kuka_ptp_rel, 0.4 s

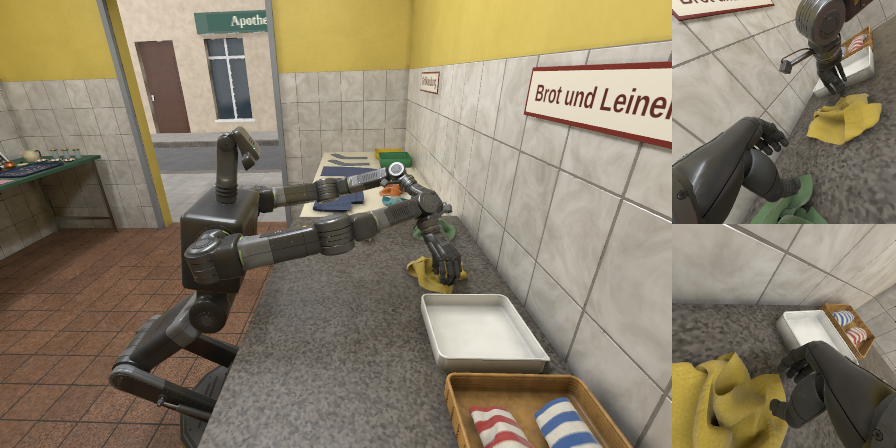R joints 110 -1 -103 33 -111 93 -88, 718 -130 46, 0 0 -100, 50 -87 0, 43, tips 14 18 123, 23 76 128, 2 76 128, -13 71 122, -29 74 110. L joints 96 27 -58 43 109 -62 -49, 742 159 111, 24 -35 -91, -51 75 -43, 50, tips 15 -14 125, 21 -80 126, 4 -79 126, -13 -80 121, -28 -82 109. Torso joints 171. Base. Camera 381 -968 604, 1 91 -41, 100 -3 -3

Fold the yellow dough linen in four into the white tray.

R: PTP_REL {A1 -0.38, A2 0.76, A3 -0.14, A4 2.26, A5 -0.12, A6 0.08, A7 1.68}
R: GRIP(46.5)
R: SET_thumb({thumb_x 1.1, thumb_y 2.1, thumb_z 0.8})
R: SET_index({index_x -1.0, index_y -0.6, index_z -2.1})
R: SET_middle({middle_x 0.6, middle_y 1.4, middle_z -0.8})
R: SET_ring({ring_x -0.9, ring_y 3.9, ring_z 0.0})
R: SET_little({little_x 1.0, little_y 2.8, little_z -0.2})
L: GRIP(50.3)
